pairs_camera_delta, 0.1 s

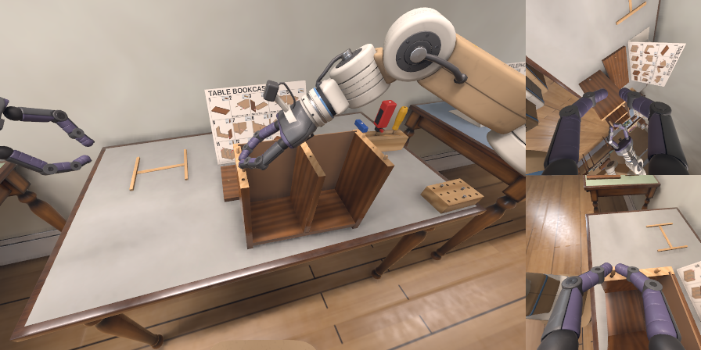R -35 -31 409, -77 49 42, -7 -70 71, 3, tips 0 -10 146, 0 10 146. L -328 -46 376, 42 17 89, 0 -98 19, 16, tips 0 16 146, 0 -16 146. Base. Head 0 44. Camera 588, 0 -72 -70

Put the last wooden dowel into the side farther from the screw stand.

R: position x=-2 y=+5 z=+4 rotation rx=+0.0 ry=-0.2 rz=+0.2 grip=-3 thumb thumb_x=+0 thumb_y=+7 thumb_z=-3 index index_x=+0 index_y=-10 index_z=-4 | L: position x=+0 y=+0 z=+0 rotation rx=+0.0 ry=-0.1 rz=+0.1 grip=+1 thumb thumb_x=+0 thumb_y=-1 thumb_z=+0 index index_x=+0 index_y=+0 index_z=+0 | base forward=+0 left=+0 turn_left=+0.0
